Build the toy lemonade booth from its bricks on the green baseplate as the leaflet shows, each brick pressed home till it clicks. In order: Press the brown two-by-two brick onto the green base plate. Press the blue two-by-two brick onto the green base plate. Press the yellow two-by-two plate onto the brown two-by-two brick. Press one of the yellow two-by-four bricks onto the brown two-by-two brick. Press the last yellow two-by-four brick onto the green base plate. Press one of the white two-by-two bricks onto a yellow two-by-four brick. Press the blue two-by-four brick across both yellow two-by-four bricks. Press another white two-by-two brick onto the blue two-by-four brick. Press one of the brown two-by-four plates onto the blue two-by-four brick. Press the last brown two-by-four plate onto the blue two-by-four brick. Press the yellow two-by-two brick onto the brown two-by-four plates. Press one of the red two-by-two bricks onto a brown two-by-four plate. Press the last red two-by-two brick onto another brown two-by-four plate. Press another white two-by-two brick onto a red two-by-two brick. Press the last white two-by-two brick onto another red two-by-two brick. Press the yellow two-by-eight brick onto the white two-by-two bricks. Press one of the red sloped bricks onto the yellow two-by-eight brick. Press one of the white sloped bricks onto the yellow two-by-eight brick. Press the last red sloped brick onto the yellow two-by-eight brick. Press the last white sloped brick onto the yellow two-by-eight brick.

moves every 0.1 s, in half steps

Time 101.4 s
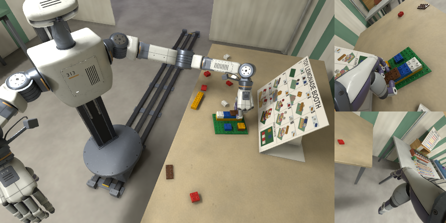C549 R407642299500600500564500424096t515488623i521606624m504606625r487607622l472604602e324642322 L580699415495600503503497600016t517475607i517433607m506455563r490457556l478459551e517658476

hold
L502504501t500495498i501505499
L502500501t499500500i500501500
L500498500t500502500i500498500
L500494500498500499500t499504501i499496500
L502484501496500495500t500504500
L503476502495498490500t500502500m500501502r500501502l500501501
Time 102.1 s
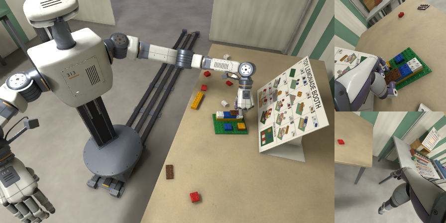C549 R407642299500600500564500423096t515488623i521606624m504606625r487607622l472604602e324642322 L581697415497600502503498600022t516479607i517429608m506456563r490457556l478459551e517658477

L502480501t500500499i500499500m500501506r500502504l500501503
Lm500502507r500503505l501502506
L500500500498500499500m500500506r500501506
Lm500499505
Lm500499504r500500504l500500502
